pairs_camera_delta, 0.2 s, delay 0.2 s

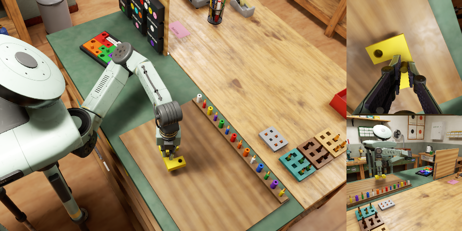R -21 140 1254, -3 60 80, -100 0 -4, 12. Base. Camera 2079, 4 -59 -81

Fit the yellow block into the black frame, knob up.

position x=-44 y=-99 z=+67 rotation rx=+1.6 ry=-17.1 rz=-22.5 grip=-4 | base forward=+0 left=+0 turn_left=+0.0
